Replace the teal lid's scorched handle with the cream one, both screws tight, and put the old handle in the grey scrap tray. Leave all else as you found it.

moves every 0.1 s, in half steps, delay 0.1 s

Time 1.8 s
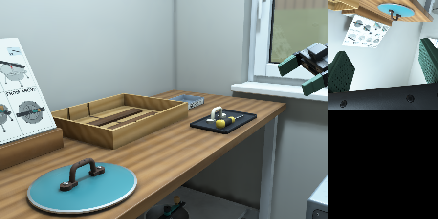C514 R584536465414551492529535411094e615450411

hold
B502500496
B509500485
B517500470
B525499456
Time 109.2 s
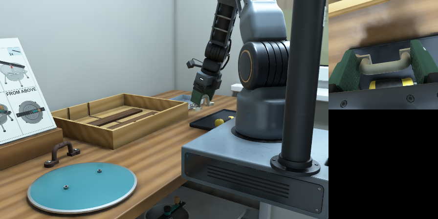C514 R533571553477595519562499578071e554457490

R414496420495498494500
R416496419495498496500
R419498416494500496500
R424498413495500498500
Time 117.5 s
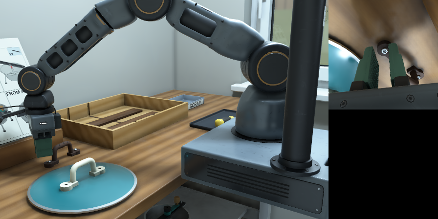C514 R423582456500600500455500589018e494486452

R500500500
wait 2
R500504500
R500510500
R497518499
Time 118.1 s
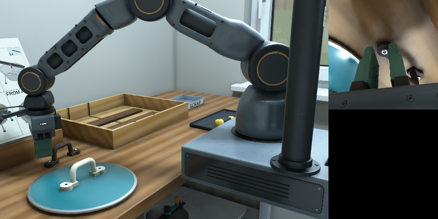C514 R423583456499600500455500589018e493486452

R497524499
R497522499
R497516499
R500510500
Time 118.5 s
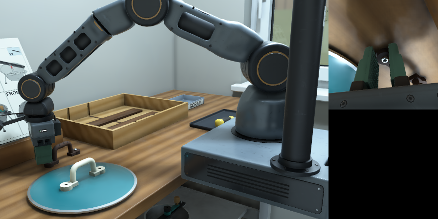C514 R422588456500600500455500589018e492489452

R500506500
hold
hold
R500504500500500500494
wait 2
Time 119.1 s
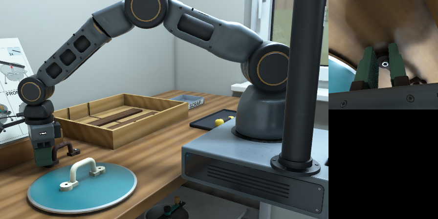C514 R422588455500600500455500589018e492490452

R500504500500500500495
R500504500500500500495
hold
R500504500500500500497
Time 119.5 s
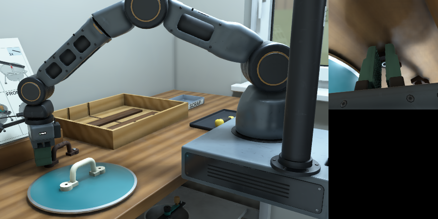C514 R422588455500600500455500589010e492490451

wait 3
R500500500
R500494500
R500482500
R500468500
R502450499
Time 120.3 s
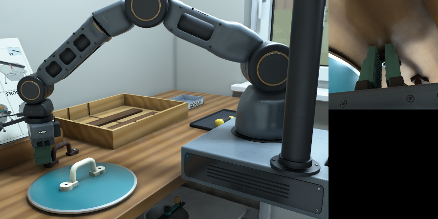C514 R422586455500600500455500589010e493488451

R504438495
R512438480500502500500
R525448460499504498500
R537466436500506500500
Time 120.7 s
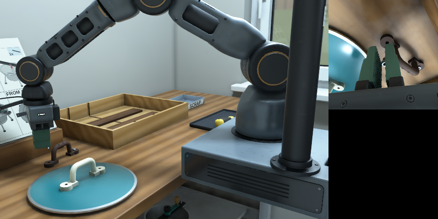C514 R424573452500600500456500590010e498479449

R549482416500508500500
R556494402500510500500
R560500398497510499500
R556510407497508499500
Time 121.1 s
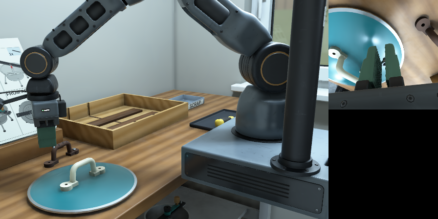C514 R434570436499600500461499592010e504472442

R547520420500508500500
R533530441
R521532462499502498500
R511528481
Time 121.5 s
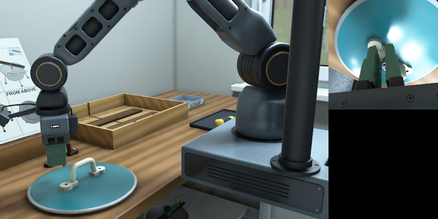C514 R445575418500600501466499594010e507470433

R505520493
R503510496
hold
R500500500
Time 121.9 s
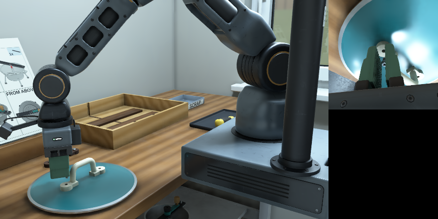C514 R446578416500600500466500594010e506471432

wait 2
R498502501
R497506499
R497512499
R497516499
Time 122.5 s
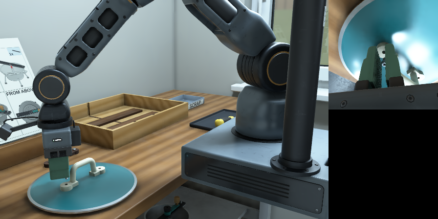C514 R445579416500600500466500594010e506472432

R499514498
R500510500
R500506500
R500504500
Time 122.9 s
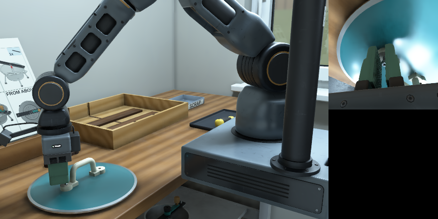C514 R445582416500600500466500594010e504473432

hold
hold
R500502500
R500504500
R500504500
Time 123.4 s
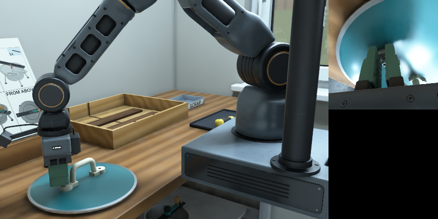C514 R445582416500600500466500594010e504474432

R500504500
hold
hold
R500502500498500501509
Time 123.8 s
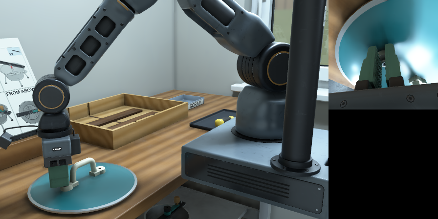C514 R445583416500600500466500594010e504474432

hold
hold
hold
hold
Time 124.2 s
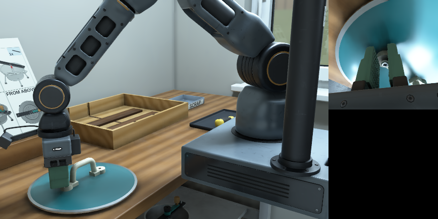C514 R445583416500600500466500594019e504474432

hold
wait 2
R500494500
R500486500
R501472502500502500500
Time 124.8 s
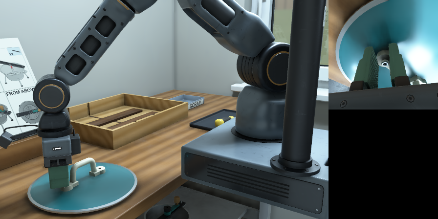C514 R445582416500600499466501594019e504473432

R500460504500506500500
R499454516500520500500
R498458530500540500500
R497472547500562500500
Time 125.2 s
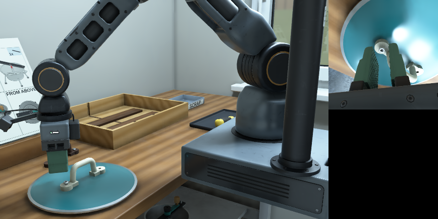C514 R445574418500600500477500597019e507470433

R495486556500580500500
R493494566500592500500
R493498571498598501500
R495500570498598501500
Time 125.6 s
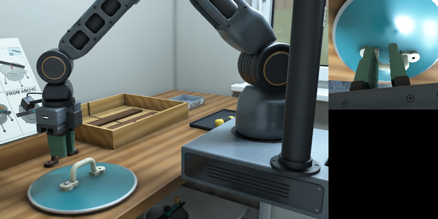C514 R444571431500600500539500592019e509467439

R495500570499598498500
R494500572499600498500
R494500572498600501500
R493500571498600501500
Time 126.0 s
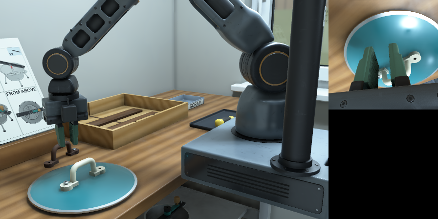C514 R443571447500600500592500540019e508467446

R493500571500600500500
R495500570500598500500
R495500570500598500500
R495502570500596500500
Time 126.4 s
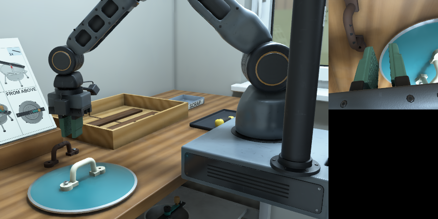C514 R441571462500600499594500465019e507468454

R494506568501592502500
R496516558501576502500
R496528549500556500500
R496540536500532500500
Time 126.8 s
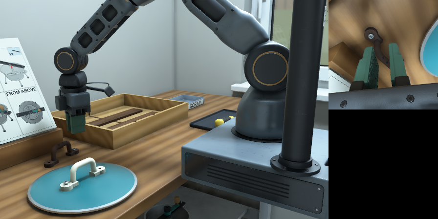C514 R440574476500600500555500417019e506471460

R497544521500514500500
R499534512
R499522507
R500510504501500502500
